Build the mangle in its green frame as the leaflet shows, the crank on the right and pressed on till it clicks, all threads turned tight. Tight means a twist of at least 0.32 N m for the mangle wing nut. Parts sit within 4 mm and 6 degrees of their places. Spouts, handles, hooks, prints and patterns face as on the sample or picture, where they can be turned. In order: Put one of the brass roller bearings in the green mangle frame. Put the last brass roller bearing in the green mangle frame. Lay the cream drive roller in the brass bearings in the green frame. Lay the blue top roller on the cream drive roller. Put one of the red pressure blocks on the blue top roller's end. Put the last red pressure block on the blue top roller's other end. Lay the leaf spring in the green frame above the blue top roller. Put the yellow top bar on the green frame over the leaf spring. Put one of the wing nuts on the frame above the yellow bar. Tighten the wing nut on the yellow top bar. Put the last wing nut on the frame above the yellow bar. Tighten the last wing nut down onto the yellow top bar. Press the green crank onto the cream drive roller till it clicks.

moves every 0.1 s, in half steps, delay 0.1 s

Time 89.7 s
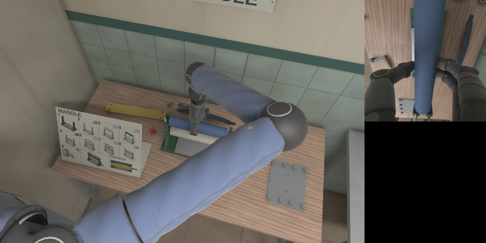C558 R514787422502600498528501596044t500467676i515534678m485534678e557648338

R497522499
R497516497
R497502497
hold
hold
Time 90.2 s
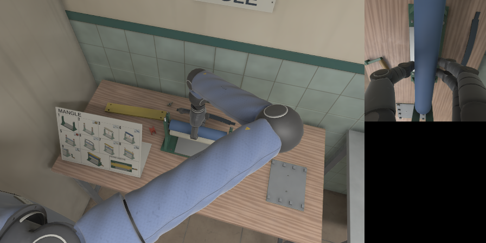C558 R514794422502600498528501596044t500467676i515534678m485534678e556653339

hold
R497496499t500522493i500482495m500481495
Rt500506499i500495499m500494499
Rt500499500i500501500m500501500
Rt500498500i500502500m500502500
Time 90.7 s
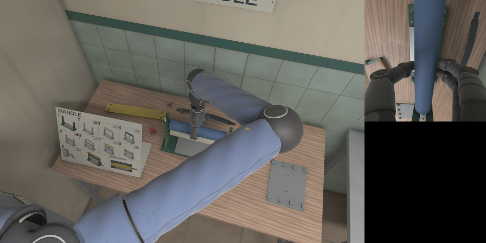C558 R514794422502600498528501596046t500466676i515534678m485534679e556653339

Rt500497500i500503500m500503500
Rt500496500i500504500m500504500
Rt500493500i500506500m500506500
Rt500495500i500504500m500504499
hold
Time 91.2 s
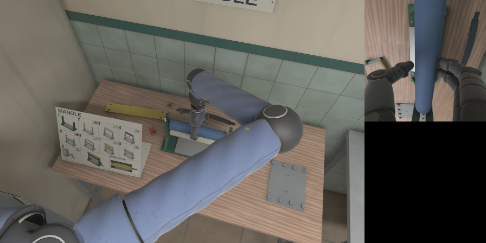C558 R514794422502600498528501596058t500459676i515540678m485540679e556653339

Rt500499500
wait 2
R497472499
R497446499t500504500i500496500m500496500
R496414500t500505500i500495500m500490500e505456487
R494398496i500495500e504444488
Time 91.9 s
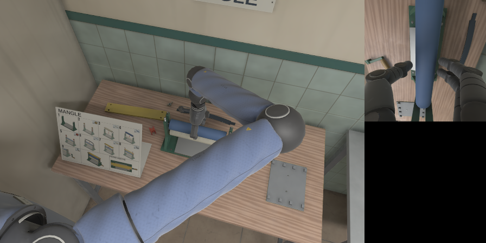C558 R514790423502600499528501596061t500458676i515541678m485541678e557650338

R489388500500498500500t500505500i500495500m500495500e503442486
R482396503500494500500t500505500i500495500m500497500e498452494
R459424510497488499500t500505500i500495500e485464517
R433450521497482499500t500506499i500495499m500494499e473472539
R408480529498474501500t500501500i500498500m500499500e462490559
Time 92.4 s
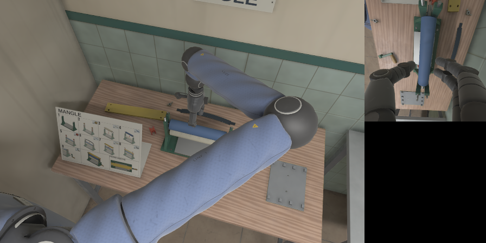C558 R510764423502600500524500597044t500466676i515533678m485532678e557636335

R393496533500468500500e455498568
R386504532500466500500e445500577
R384506533500466500500
R386504532500466500500
R386506532501466502500e438510571
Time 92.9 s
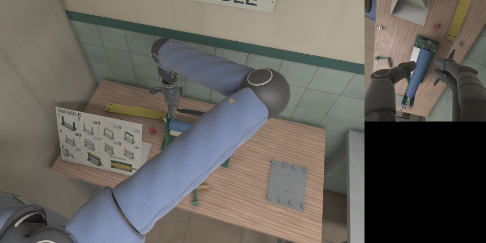C558 R487763431503600499500501600041t500467676i515531678m485530678e544634353

R386504532501466502500e432506571
R386506532501466502500e426506572
R384506535501466502500e424506568
R384506533501466502500e423508564
R386504532500466500500e419506561
